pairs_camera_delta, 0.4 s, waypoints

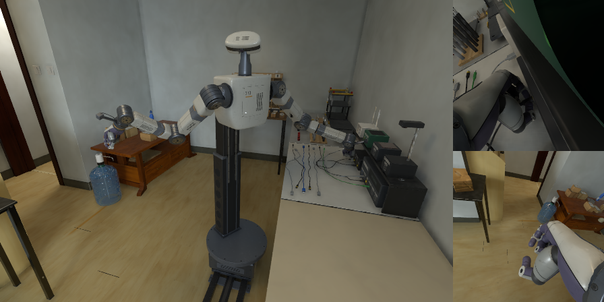R -602 -13 1153, -24 96 15, -69 -28 67, 11, tips 17 28 106, 17 66 108, 7 43 74, -10 40 66, -21 39 59. L 904 70 1638, 25 92 30, -33 37 -87, 0, tips 18 -36 107, 18 -57 108, 7 -45 62, -10 -43 55, -22 -42 50. Base. Camera 719, -1 -92 -39

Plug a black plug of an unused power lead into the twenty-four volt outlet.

R: position x=+0 y=+0 z=+0 rotation rx=+0.1 ry=+0.1 rz=+0.1 grip=+1 thumb thumb_x=+0 thumb_y=+0 thumb_z=+0 index index_x=+0 index_y=+0 index_z=+0 middle middle_x=+0 middle_y=+0 middle_z=-1 ring ring_x=+0 ring_y=+0 ring_z=+0 little little_x=+0 little_y=+0 little_z=+0 | L: position x=+0 y=+1 z=+0 rotation rx=-0.1 ry=+0.0 rz=+0.0 grip=+14 thumb thumb_x=+0 thumb_y=+9 thumb_z=+0 index index_x=-1 index_y=-10 index_z=-1 middle middle_x=+0 middle_y=+2 middle_z=+8 ring ring_x=+0 ring_y=+2 ring_z=+5 little little_x=+0 little_y=+2 little_z=+5 | base forward=+0 left=+0 turn_left=+0.0
